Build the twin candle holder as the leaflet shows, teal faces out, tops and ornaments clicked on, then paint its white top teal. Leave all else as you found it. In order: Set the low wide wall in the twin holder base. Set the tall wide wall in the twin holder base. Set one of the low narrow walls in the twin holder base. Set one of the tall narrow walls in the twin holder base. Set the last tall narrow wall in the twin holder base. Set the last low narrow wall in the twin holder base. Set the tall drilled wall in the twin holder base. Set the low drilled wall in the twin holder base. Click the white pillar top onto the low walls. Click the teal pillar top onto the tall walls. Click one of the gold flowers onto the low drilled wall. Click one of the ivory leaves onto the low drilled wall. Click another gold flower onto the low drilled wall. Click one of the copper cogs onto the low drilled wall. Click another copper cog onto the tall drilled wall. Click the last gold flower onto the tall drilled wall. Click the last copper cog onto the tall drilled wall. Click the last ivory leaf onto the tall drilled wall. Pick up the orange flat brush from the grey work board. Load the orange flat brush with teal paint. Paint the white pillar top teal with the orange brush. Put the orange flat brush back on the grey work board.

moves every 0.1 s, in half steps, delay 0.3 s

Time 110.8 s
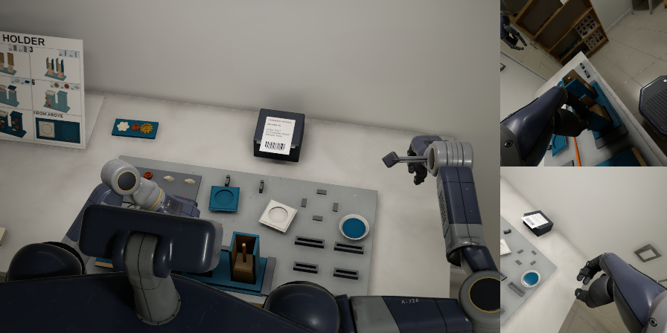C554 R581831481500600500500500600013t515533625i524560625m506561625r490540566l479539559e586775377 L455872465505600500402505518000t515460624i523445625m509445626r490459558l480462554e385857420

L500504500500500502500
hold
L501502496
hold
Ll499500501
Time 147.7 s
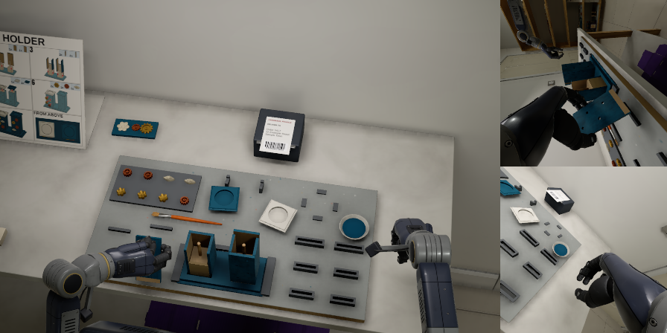C554 R574869455500600500500500600013t515533625i524560625m506561625r490540566l479539559e582822351 L435875460516556582401504516053t515490625i524421625m507421625r490460559l480462555e391903381

L535494471535500491500
L538494473535498491500
L540494474535498491500
L543496478533500494500
L544498488526500495500
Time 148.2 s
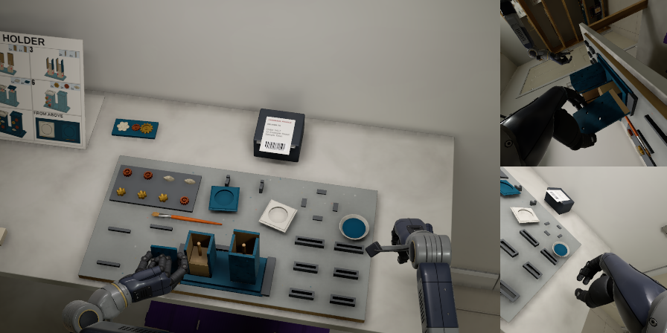C554 R574869455500600500500500600013t515533625i524560625m506561625r490540566l479539559e582822351 L446872453518524595402507517053t515490625i524421625m507421625r490460559l480462555e409904353

L547502503514500497500e480498492
L541506515e473512519
L523514514502500500500
L508520511
L501522508
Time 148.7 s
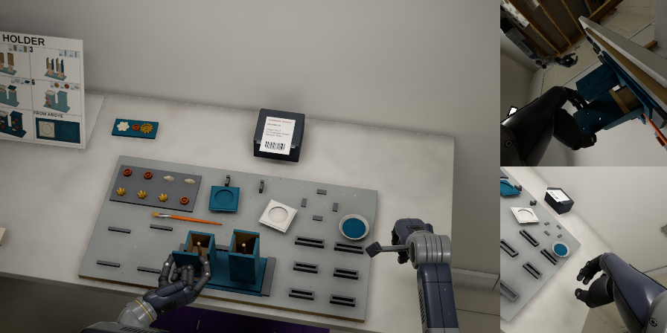C554 R574869455500600500500500600013t515533625i524560625m506561625r490540566l479539559e582822351 L459871451518502598402507518053t515490625i524421625m507421625r490460559l480462555e414898336

L499518506
hold
hold
hold
L496500503
